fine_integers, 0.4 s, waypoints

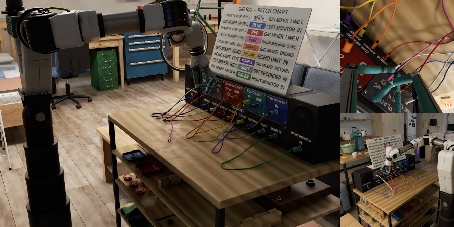R 710 -58 103, 28 0 -96, -26 96 -7, 28, tips 0 -12 176, -38 -22 123, -4 4 172. Base. Camera -212 -1421 569, 45 84 -31, 88 -48 -2
71028,-5797,10333,-3861,28370,-498,2786,0,-1164,17626,-3767,-2159,12268,-420,420,17172,0,0,0

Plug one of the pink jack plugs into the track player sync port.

71719,-5791,10434,-3968,28352,-478,2389,0,-892,17506,-3719,-2089,12321,-237,133,17006,-1,-12,0
